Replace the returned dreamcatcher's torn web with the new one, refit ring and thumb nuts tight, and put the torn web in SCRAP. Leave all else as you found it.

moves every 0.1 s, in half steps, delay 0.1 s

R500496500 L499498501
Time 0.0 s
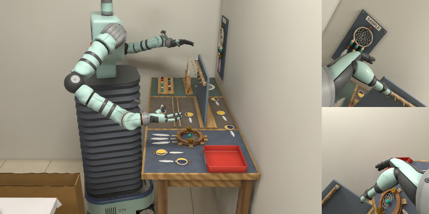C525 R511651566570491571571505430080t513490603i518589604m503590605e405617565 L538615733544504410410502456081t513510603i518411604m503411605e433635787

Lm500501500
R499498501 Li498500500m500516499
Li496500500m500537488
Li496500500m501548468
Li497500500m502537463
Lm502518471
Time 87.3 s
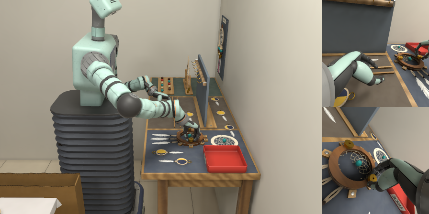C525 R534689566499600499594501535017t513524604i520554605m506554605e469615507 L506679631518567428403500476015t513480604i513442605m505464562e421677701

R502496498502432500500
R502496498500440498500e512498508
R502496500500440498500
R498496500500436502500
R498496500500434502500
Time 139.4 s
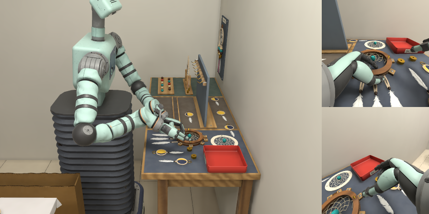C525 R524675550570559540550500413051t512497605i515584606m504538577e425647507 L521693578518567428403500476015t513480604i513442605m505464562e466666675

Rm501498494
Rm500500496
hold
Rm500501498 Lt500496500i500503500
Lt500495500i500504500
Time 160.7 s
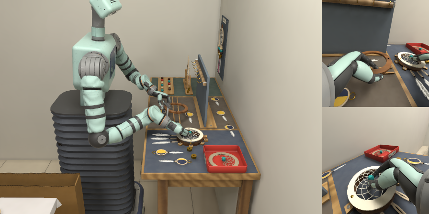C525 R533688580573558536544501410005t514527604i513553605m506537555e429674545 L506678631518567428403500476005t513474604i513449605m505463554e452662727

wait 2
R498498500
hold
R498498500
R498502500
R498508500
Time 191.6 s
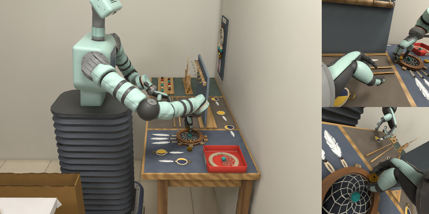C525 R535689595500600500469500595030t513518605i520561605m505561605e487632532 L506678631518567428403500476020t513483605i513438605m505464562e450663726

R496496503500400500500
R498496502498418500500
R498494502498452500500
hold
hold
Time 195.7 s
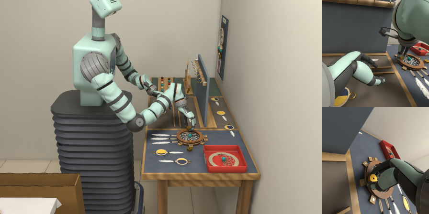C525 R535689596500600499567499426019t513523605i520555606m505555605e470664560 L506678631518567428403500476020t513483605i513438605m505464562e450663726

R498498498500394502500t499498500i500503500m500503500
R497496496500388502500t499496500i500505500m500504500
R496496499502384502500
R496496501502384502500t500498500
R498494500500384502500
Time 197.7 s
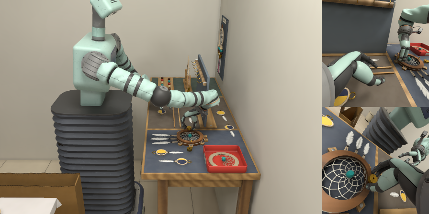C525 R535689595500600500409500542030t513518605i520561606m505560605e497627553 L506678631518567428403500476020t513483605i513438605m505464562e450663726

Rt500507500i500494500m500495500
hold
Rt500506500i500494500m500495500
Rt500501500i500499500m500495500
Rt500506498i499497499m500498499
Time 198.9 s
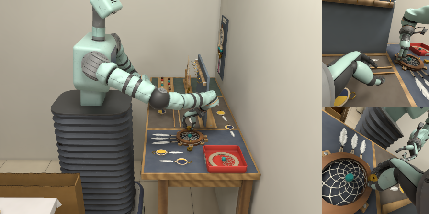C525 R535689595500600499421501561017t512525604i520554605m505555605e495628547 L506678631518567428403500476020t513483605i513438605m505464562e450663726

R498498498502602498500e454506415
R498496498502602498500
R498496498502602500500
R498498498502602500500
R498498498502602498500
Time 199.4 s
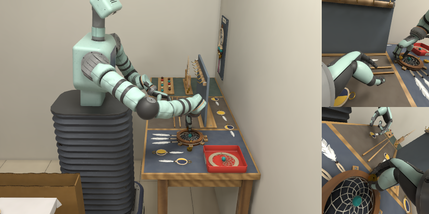C525 R535689595500600499503501600017t512525604i520555605m505555605e484629525 L506678631518567428403500476020t513483605i513438605m505464562e450663726

R496498499502600498500
R496498501502600500500e475534494
R498498500502602500500
R500496500500604498500
R500496500499604496500
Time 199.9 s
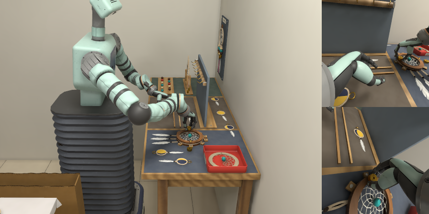C525 R534689595499600500584501554017t513525604i520555605m505555605e476633520 L506678631518567428403500476020t513483605i513438605m505464562e450663726

R500496500499604496500
R500498500500602498500
R500498500498602498500
R498496498498602498500e494568613
R498496498498590498500
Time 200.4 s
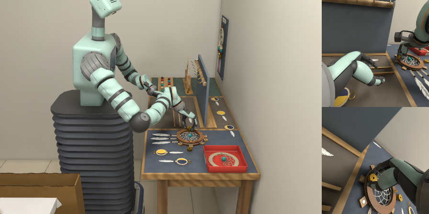C525 R535689595500600501592501461017t513525604i520555605m505555605e476652539 L506678631518567428403500476020t513483605i513438605m505464562e450663726

R498498500498574498500e467558626
R498498498498546500500
hold
R498498498
hold
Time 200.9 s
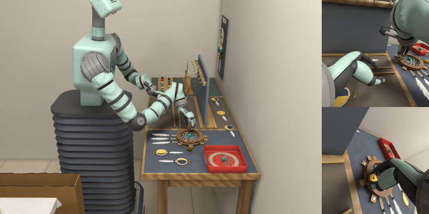C525 R535689595500600500557500418017t513524604i520554605m505554605e470664563 L506678631518567428403500476020t513483605i513438605m505464562e450663726

Rt500514496i499493498m500494498
Rt500505499i500497499m500498499
R498496498500492500500t500499500i500501500m500501500
R498496498500466500500t500499500e506490454
R500496498500436500500t500498500i500502500m500502500
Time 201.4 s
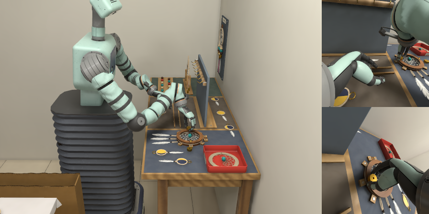C525 R535689596500600500562500422020t513523605i520556605m505555605e470663562 L506678631518567428403500476020t513483605i513438605m505464562e450663726

R500496498500410500500t500498500i500502500m500502500
R497498496500394500500t500495500i500505500m500505500
R497498496500388502500t499495500i500504500m500504500
R498496500500386502500t499497500
R496494501500384502500
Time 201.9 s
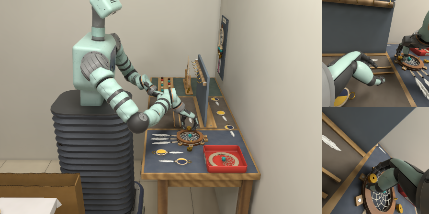C525 R535690595500600498600500501030t513518605i520560605m505560605e475648532 L506678631518567428403500476020t513483605i513438605m505464562e450663726

R496496501502384502500
R498496498502390502500
R502494498502394502500
R504494499502396502500
R502494500502394502500
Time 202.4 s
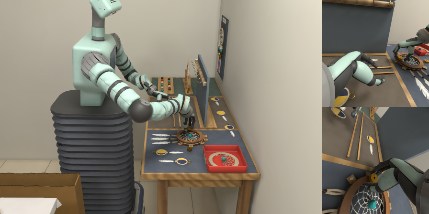C525 R534690595500600498548502588030t513517605i520561605m505561605e479629520 L506678631518567428403500476020t513483605i513438605m505464562e450663726

R498494502500390502500
R499494504502388502500
R499494504502386502500
R498496502500386500500
R498496502498396500500
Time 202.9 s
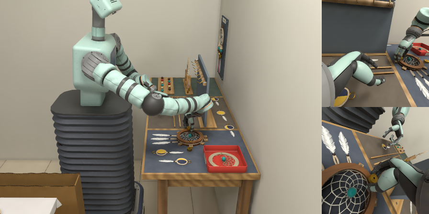C525 R535689595501600500447500585030t512517605i520561605m505561605e490628535 L506678631518567428403500476020t513483605i513438605m505464562e450663726

R496496503498410500500
R496494503498438500500
R498494500498474500500
R498496498498494500500
hold
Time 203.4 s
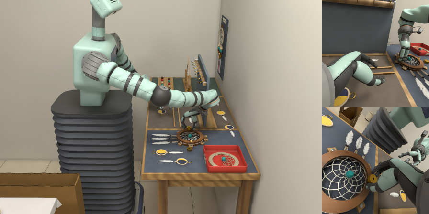C525 R535689595500600500410500543030t512517605i520561605m505561605e497627552 L506678631518567428403500476020t513483605i513438605m505464562e450663726

Rt500503500m500499500
Rt500507500i500495500m500495500
hold
Rt500506500i500495500m500495500
Rt500501500i500495500m500495500
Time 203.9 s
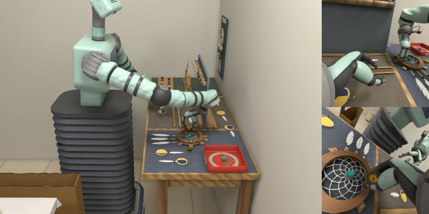C525 R535689595500600500409500542021t513523605i520557605m505557605e498626552 L506678631518567428403500476020t513483605i513438605m505464562e450663726

Ri500495500m500499500
Rt500503499i500499500m500499499
Rt501510497i499498499m500497498
Rt501516495i499495498m500494497
R498498500500520500500t501514496i499495498m500494498
R498498500500548500500t501512497
R496496499502574498500
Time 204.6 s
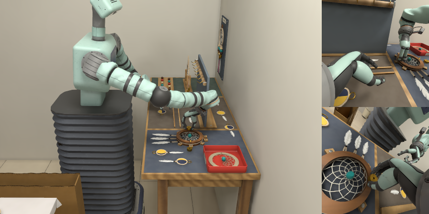C525 R535689595500600499415500553018t512525604i520555605m505556605e497627551 L506678631518567428403500476020t513483605i513438605m505464562e450663726

R496496499502592498500t502513497i499494499m500493498
R498498498502598500500t502515495i499493498m500492497
R498498498502600500500t503517495e456500423
R498498498502602500500t503516495i498492498m499491497
R498498498502602500500
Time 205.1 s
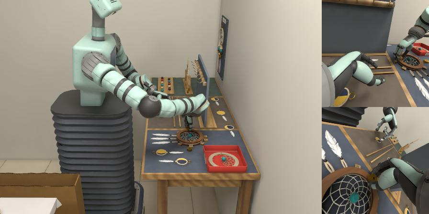C525 R535689595500600499487501599017t512525604i521555605m506556605e487629530 L506678631518567428403500476020t513483605i513438605m505464562e450663726

R498498498500602498500
R496498501500600498500e476494470
R496498501502600500500
R498498500502602500500
R500498500502604498500
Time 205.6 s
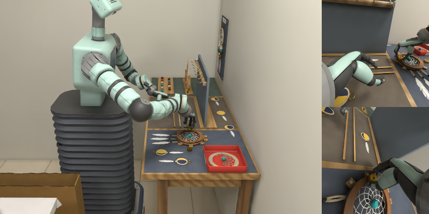C525 R534689595498600499574502567017t514526604i520555606m504555605e479628519 L506678631518567428403500476020t513483605i513438605m505464562e450663726

R500496500499604496500
R500496500499604496500t500515495i499491497
R500498500500602498500
R500498500498602498500
R498496498498602498500
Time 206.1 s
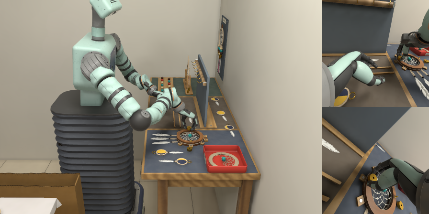C525 R534689595499600501597501475017t514525604i520555605m504554605e477645531 L506678631518567428403500476020t513483605i513438605m505464562e450663726

R498496498498594498500
R500498500498582498500e469564623
R498500498498554498500
R495500497498522500500
hold
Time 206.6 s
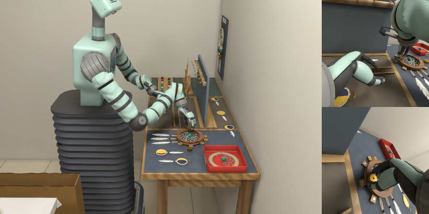C525 R535689596500600500558500418017t513524604i520554605m504554605e472662560 L506678631518567428403500476020t513483605i513438605m505464562e450663726

R497496496
hold
Rt500516495i499493498m500494497
Rt500508498i499497499m500497499
R498498498500496498500t500499500i500501500m500500501
R498498498500476500500m500501500e503494469
R500496498500444500500t500498500i500502500m500502500
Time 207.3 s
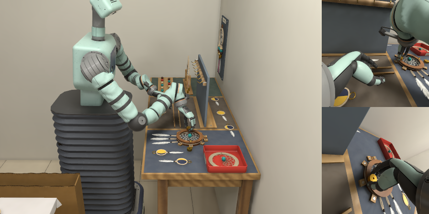C525 R535689596500600500558500419018t513524605i520555605m505555605e471662561 L506678631518567428403500476020t513483605i513438605m505464562e450663726

R500496498500416500500t500498500i500502500m500502499
R497496496500398500500t500497500i500503500m500503500
R497496496500388502500t500495500i500504500m500504500
R498496498500384502500t500496500
R498496500500384502500t500498500m501502500
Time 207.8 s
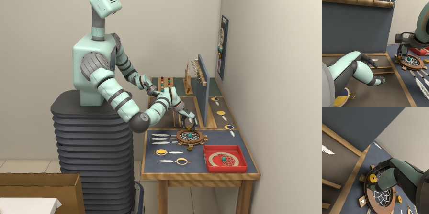C525 R535689595500600499599500484026t513520605i521558605m504558605e476648533 L506678631518567428403500476020t513483605i513438605m505464562e450663726

R496496501500386502500
R498496498502388502500
R500494498502392502500
R502494498502396502500
R504494499502396502500
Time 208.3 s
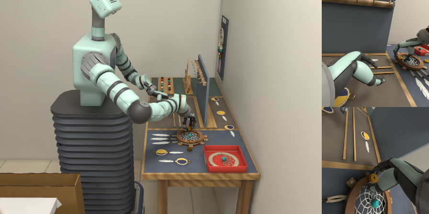C525 R534690595500600498561502579030t513518605i521560605m505560605e479628519 L506678631518567428403500476020t513483605i513438605m505464562e450663726

R502494502502392502500
R498494502502390502500
R498494502502388502500
R498496502500386500500
R498496502498390500500
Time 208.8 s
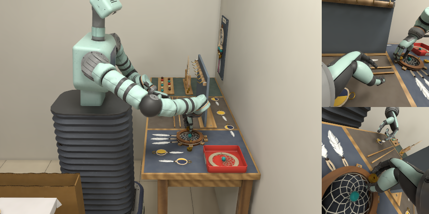C525 R535689595500600500473500596030t513518605i521560605m505560605e489628533 L506678631518567428403500476020t513483605i513438605m505464562e450663726

R498494502498406500500
R498494500498430500500
R498496498496464499500
hold
hold
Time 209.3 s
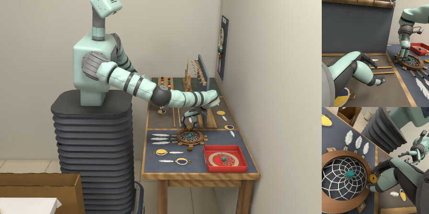C525 R535689595500600500410500543030t513518605i521560605m505560605e497626552 L506678631518567428403500476020t513483605i513438605m505464562e450663726

R498496498500500500500t500506500i499496500m500496500
Rm500495500
Rt500506500i500496500m500495500
R498498500t500505500i500496500m500495500
Rt500500499i500496500m500500499
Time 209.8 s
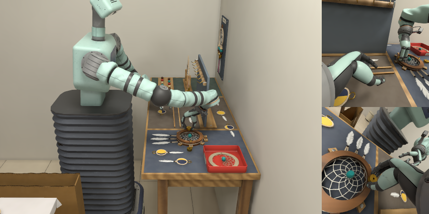C525 R535689595500600500410500543021t513523605i520556605m505556606e498626552 L506678631518567428403500476020t513483605i513438605m505464562e450663726

Ri500495500
Rt500507498i500498499m500496498
Rt501515496i499496498m500493498
Rt501516496m500493498
hold
R498496500500512500500i499495499m499493498
R498496500500544500500
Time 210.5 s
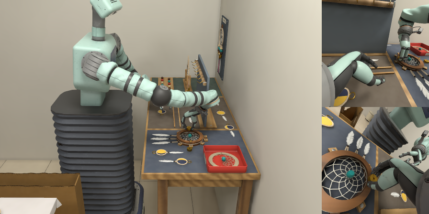C525 R535689595500600500410500543018t513525604i520555605m506555605e498626552 L506678631518567428403500476020t513483605i513438605m505464562e450663726

R496496499500574498500
R496498499502596498500t502514496i499494498m500492497
R498498498502610500500t502516495i499493498m500491497e453506409
R498496498502614500500t502518494
R498498498502612498500i499492498m500490496
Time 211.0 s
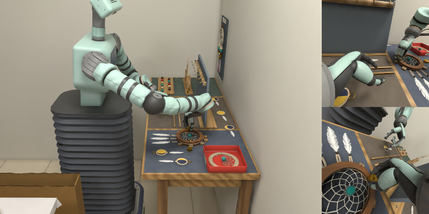C525 R535689595500600499461501592017t513525604i520554605m505555605e489628534 L506678631518567428403500476020t513483605i513438605m505464562e450663726

R498498498502606498500
R498498498502600500500
R496498501502598500500e468522477
R496498501502602500500e457570497
R498498500502608498500
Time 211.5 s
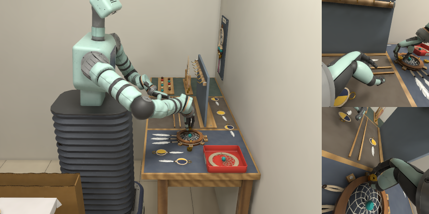C525 R534689595499600499557501582017t512525604i520554605m506556605e479627520 L506678631518567428403500476020t513483605i513438605m505464562e450663726

R500498498499614496500
R500496500500616498500
R500498498500616498500
R500498498498616498500
R500498498498614498500t505518494
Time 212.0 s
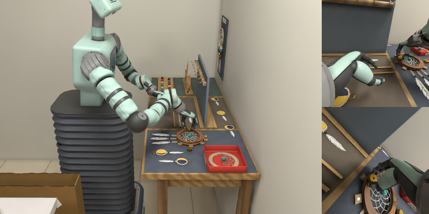C525 R534689595499600501600501490017t511525604i521554605m506556605e474648532 L506678631518567428403500476020t513483605i513438605m505464562e450663726

R499496496498602498500
R497496496498586498500
R495498497496554499500t507519494m499489496
R495500497498520498500
R497498496498504498500
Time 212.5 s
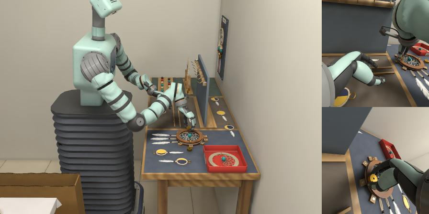C525 R535689596500600500559501419017t511525604i521553605m506555605e469664564 L506678631518567428403500476020t513483605i513438605m505464562e450663726

hold
Rt508519494
R498496498500500500500
hold
hold
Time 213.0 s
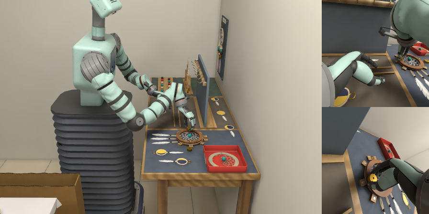C525 R534689596500600500557500418017t512525604i521554605m506555605e469664565 L506678631518567428403500476020t513483605i513438605m505464562e450663726

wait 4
Rt509518494i498492497m499489495
hold
Rt505510498i499495499m499494498
Rt499501500i500499500m500499500
Rt499499500i500501500m500501500
Rt499499500i500502500m500502500
Rt500499500i500503500m500502500
Rt500498500i500503500m500503500
Rt501493499i499506500m500506500
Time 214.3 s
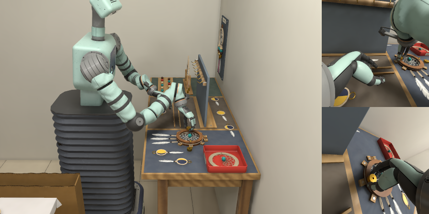C525 R534689595500600500557500418022t511522605i521557605m506557605e469664565 L506678631518567428403500476020t513483605i513438605m505464562e450663726

Rm500505500
Rt501495500
Rt501498500
R498490500
R498476498
